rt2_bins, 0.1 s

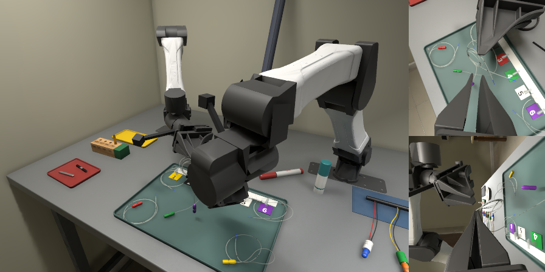R 372 -35 136, 49 86 -13, 13 -22 -97, 0. L 404 10 144, -27 -60 -75, -79 59 -19, 13. Camera 751 217 422, -77 -44 -46, -49 87 -1

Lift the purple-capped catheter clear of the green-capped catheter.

0 128 128 128 128 128 128 254 128 127 128 127 130 129 222
